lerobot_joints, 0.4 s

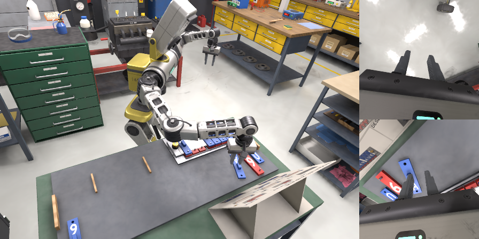R joints 82 51 -70 69 -100 100 90, 528 -384 105, 0 0 -100, -96 -28 0, 26. L joints 120 97 -95 125 102 -112 -65, 275 400 184, 0 0 -100, -100 10 0, 40. Torso joints 384. Base. Camera 399 -1090 860, -15 76 -63, 97 25 7
{"right_j1.pos": 81.5, "right_j2.pos": 51.2, "right_j3.pos": -70.1, "right_j4.pos": 69.0, "right_j5.pos": -100.1, "right_j6.pos": 100.5, "right_j7.pos": 89.6, "right_grip.pos": 24, "left_j1.pos": 120.0, "left_j2.pos": 96.8, "left_j3.pos": -94.6, "left_j4.pos": 125.1, "left_j5.pos": 102.4, "left_j6.pos": -112.3, "left_j7.pos": -64.6, "left_grip.pos": 37, "t1.pos": 384.2, "forward.pos": 0.0, "left.pos": 0.0, "turn_left.pos": 0.0}

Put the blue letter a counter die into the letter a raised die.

{"right_j1.pos": 81.5, "right_j2.pos": 51.4, "right_j3.pos": -70.0, "right_j4.pos": 69.1, "right_j5.pos": -100.0, "right_j6.pos": 100.4, "right_j7.pos": 89.5, "right_grip.pos": 24, "left_j1.pos": 119.9, "left_j2.pos": 96.5, "left_j3.pos": -94.7, "left_j4.pos": 125.2, "left_j5.pos": 102.5, "left_j6.pos": -112.3, "left_j7.pos": -64.3, "left_grip.pos": 37, "t1.pos": 384.2, "forward.pos": 0.0, "left.pos": 0.0, "turn_left.pos": 4.9}
